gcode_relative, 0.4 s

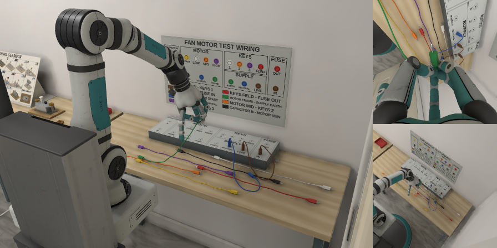R 503 -69 227, 21 -28 -94, 21 -92 33, 0, tips 0 -4 132, 11 -3 148, 5 5 135, -6 5 134, -109 -36 131. Base. Camera -489 -626 814, 75 47 -46, 50 -86 -5

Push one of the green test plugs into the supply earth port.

G91 G1 X52.5 Y-8.7 Z-26.1 A-16.7 B4.7 C21.2 S7.1
